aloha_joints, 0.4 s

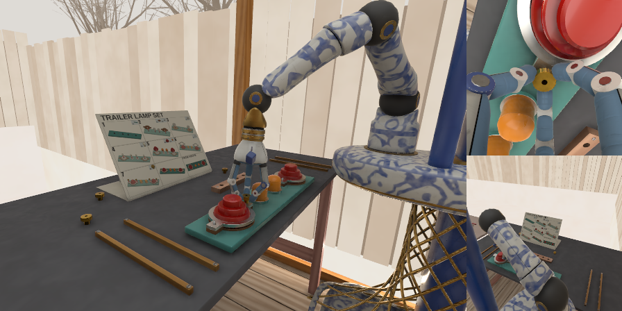R joints -79 54 -37 89 46 48 25, 360 457 62, 0 11 -99, 100 -3 0, 19, tips 0 -17 146, 17 8 146, -14 9 145. Torso joints 584. Base. Camera 55 1001 319, 53 -82 -23, -83 -55 3
[-1.385, 0.949, -0.640, 1.547, 0.810, 0.829, 0.440, 0.13, 0.000, -0.017, 0.146, 0.017, 0.008, 0.146, -0.014, 0.009, 0.145, 0.584, 0.000, 0.000, 0.000]

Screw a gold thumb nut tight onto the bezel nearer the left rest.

[-1.486, 1.027, -0.814, 1.547, 0.983, 0.921, 1.323, 0.03, 0.000, -0.008, 0.141, 0.005, 0.002, 0.140, -0.006, 0.000, 0.140, 0.585, 0.000, 0.000, 0.000]
